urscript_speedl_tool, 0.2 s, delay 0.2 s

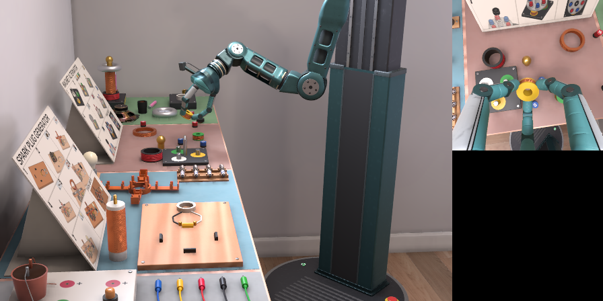R -119 545 2035, -51 86 1, 47 27 84, 33, tips 0 -24 152, 22 12 152, -21 12 152. Base. Camera 1470, 0 31 95, 100 -1 0

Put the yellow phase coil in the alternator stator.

speedl(in_tool([-0.107, -0.061, 0.018, -0.29, -0.63, -0.26]), a=5)
rq_move(224)
set_thumb([0.000, 0.000, 0.000])
set_index([0.000, 0.000, 0.000])
set_middle([0.000, 0.000, 0.000])
set_base([0.000, 0.000, 0.00])
